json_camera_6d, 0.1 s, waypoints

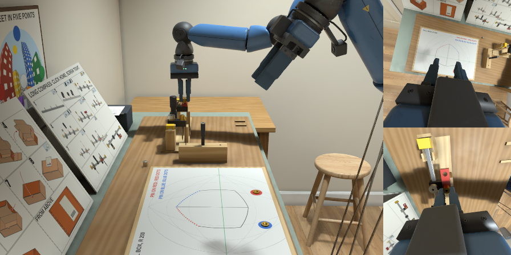R -25 -105 1385, 1 95 32, 100 -3 5, 14. L 137 -95 759, -58 76 28, 2 -32 95, 40. Base. Camera 475, -1 -95 -32
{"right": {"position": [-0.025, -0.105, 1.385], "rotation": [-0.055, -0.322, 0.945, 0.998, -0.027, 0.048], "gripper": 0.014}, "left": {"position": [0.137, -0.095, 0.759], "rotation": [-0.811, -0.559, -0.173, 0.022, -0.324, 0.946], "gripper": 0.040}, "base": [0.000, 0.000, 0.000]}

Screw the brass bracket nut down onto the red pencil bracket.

{"right": {"position": [-0.028, -0.104, 1.387], "rotation": [0.436, -0.291, 0.851, 0.900, 0.139, -0.414], "gripper": 0.000}, "left": {"position": [0.137, -0.095, 0.759], "rotation": [-0.809, -0.563, -0.166, 0.029, -0.320, 0.947], "gripper": 0.040}, "base": [0.000, 0.000, 0.000]}
